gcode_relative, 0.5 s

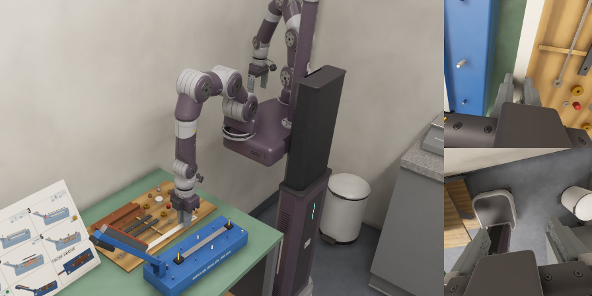R 304 -278 252, 0 0 -100, 0 -100 0, 94. L 42 492 75, 0 0 -100, 100 -4 0, 17. Base. Camera -810 1409 1127, 52 -68 -51, -77 -63 5

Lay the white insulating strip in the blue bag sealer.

T1 G91 G1 X-0.8 Y-0.3 Z0.2
T2 G91 G1 X-88.7 Y-41.7 Z42.9 A0.1 B-0.2 C-2.2 S14.8
